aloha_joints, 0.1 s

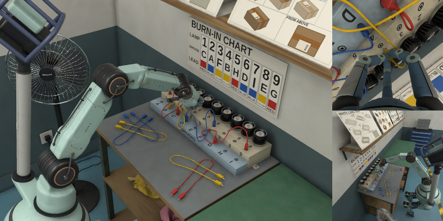R joints 0 24 83 31 29 -47, 680 62 117, 57 25 -78, 72 31 62, 4, tips 0 -5 144, 12 5 146, -11 5 146. Torso joints 119. Base. Camera -354 -1086 1161, 49 65 -57, 80 -60 0
[0.002, 0.412, 1.448, 0.549, 0.501, -0.817, 0.03, 0.000, -0.005, 0.144, 0.012, 0.005, 0.146, -0.011, 0.005, 0.146, 0.119, 0.000, 0.000, 0.000]

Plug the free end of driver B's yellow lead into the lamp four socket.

[0.004, 0.406, 1.489, 0.623, 0.453, -0.897, 0.04, 0.000, 0.000, 0.142, -0.016, -0.002, 0.128, 0.017, -0.002, 0.127, 0.119, 0.000, 0.000, 0.000]
